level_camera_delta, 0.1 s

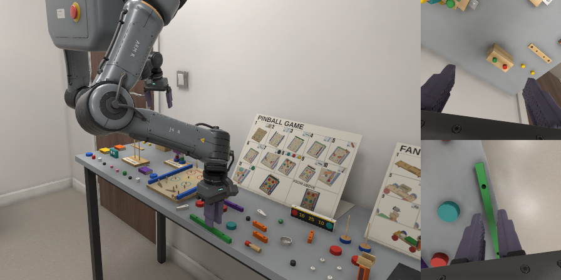R 25 496 862, 0 100 0, -76 0 -66, 21. L -225 284 1528, 11 97 20, -94 3 33, 94. Base. Camera 536, 1 28 96, 100 -3 0

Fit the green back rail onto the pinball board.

R500515502500500500500 L500500500
